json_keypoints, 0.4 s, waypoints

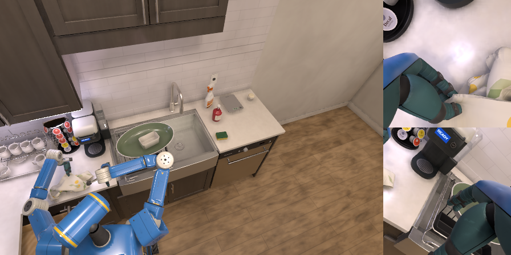R 442 -13 1193, 0 0 -100, 100 0 0, 96, tips 15 -12 123, 21 106 124, 4 106 125. L 648 288 978, -53 -2 -85, -85 -4 53, 8, tips 16 -34 125, 21 -55 126, 4 -58 126. Base. Camera -307 -251 2475, 61 -21 -77, -26 -96 7
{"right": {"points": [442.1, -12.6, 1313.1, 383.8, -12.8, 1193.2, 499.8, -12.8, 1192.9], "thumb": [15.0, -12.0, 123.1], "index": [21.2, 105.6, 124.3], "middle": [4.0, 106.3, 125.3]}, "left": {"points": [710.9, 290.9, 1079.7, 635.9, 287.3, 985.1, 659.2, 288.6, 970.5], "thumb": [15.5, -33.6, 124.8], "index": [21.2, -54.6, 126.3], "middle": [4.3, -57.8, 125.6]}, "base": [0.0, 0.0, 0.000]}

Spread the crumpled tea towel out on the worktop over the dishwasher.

{"right": {"points": [441.9, -12.7, 1313.1, 383.7, -12.8, 1193.2, 499.7, -12.8, 1193.0]}, "left": {"points": [714.7, 291.0, 1081.7, 642.8, 287.6, 985.1, 659.8, 288.5, 974.6], "thumb": [15.6, -37.6, 124.3], "index": [21.2, -46.6, 124.3], "middle": [4.2, -48.5, 124.7]}, "base": [-0.1, 0.1, 0.000]}
